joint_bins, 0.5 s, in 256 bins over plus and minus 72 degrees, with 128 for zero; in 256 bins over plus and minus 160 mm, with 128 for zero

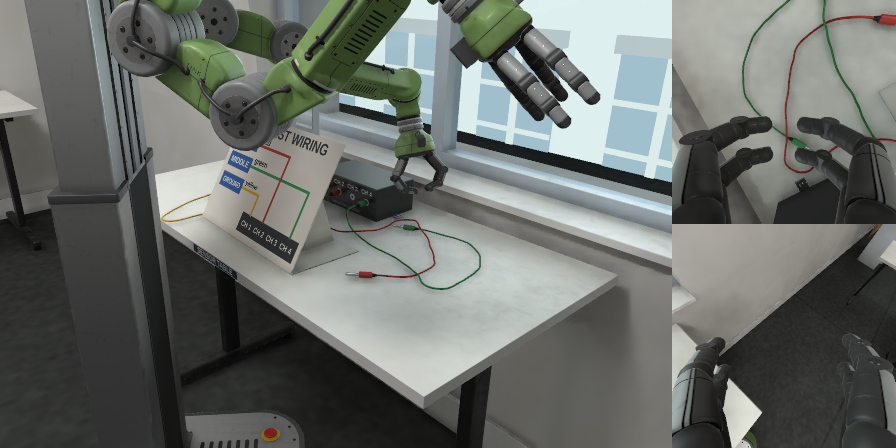R joints 23 -16 61 96 140 117 -144, 537 -390 462, 65 -28 -71, -22 -96 18, 126, tips 18 -74 147, 18 74 147, -18 74 147, -18 -74 147. L joints 19 -6 66 16 46 -87 2, 528 258 114, 16 -31 -94, -99 -5 -15, 24, tips 19 20 130, 18 -20 131, -18 -19 131, -18 20 130. Torso joints 828. Base. Camera 221 -1075 609, 7 92 -39, 100 -8 0

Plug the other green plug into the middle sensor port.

128 127 128 129 128 128 128 255 128 128 128 128 128 128 128 128 128 128 128 128 105 160 92 116 89 143 158 48 128 128 128 128 128 128 128 128 128 128 128 128 128 128 128 128
